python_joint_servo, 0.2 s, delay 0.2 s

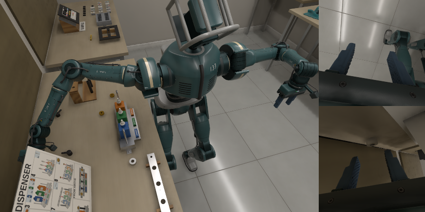R joints 67 114 -108 76 13 16 -91, 257 -795 890, 72 -38 -58, 47 88 1, 46. L joints 122 105 -104 132 -84 108 -150, 258 409 985, 0 -1 -100, 0 -100 1, 60. Torso joints 361. Base. Camera 705 -337 1687, -65 17 -74, 28 96 -2
right.servo_j([1.168, 1.990, -1.881, 1.320, 0.222, 0.273, -1.594])
right.gripper.move(0.046)
left.servo_j([2.130, 1.831, -1.818, 2.311, -1.463, 1.881, -2.623])
left.gripper.move(0.060)
torso.move(0.361)
base.move(0.000, 0.000, 0.000)

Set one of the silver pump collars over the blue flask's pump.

right.servo_j([1.164, 1.801, -1.886, 1.115, 0.233, 0.291, -1.549])
left.servo_j([2.130, 1.832, -1.818, 2.312, -1.464, 1.881, -2.624])
